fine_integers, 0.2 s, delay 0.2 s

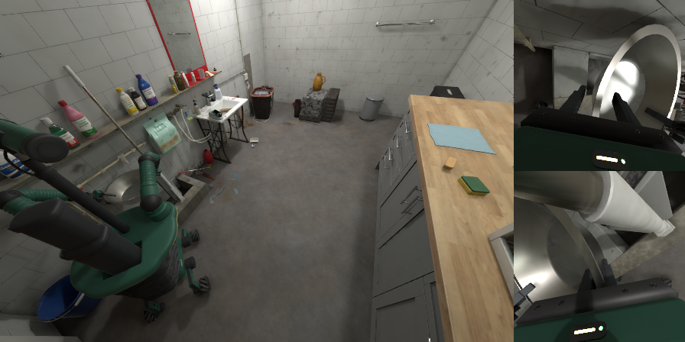R 615 -51 554, -3 54 -84, 6 -84 -54, 13. L 524 238 602, 40 -31 -86, 42 -77 47, 60. Base. Camera -745 -593 1648, 66 -23 -71, -41 -91 -9
61546,-5106,55442,-25687,-842,180,1281,52384,23848,60191,25850,7318,4307,5992,0,0,0

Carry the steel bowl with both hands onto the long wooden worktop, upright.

61470,-5097,55778,-25248,-820,221,0,53849,22689,56983,25903,7433,4342,5992,12,-5,-4
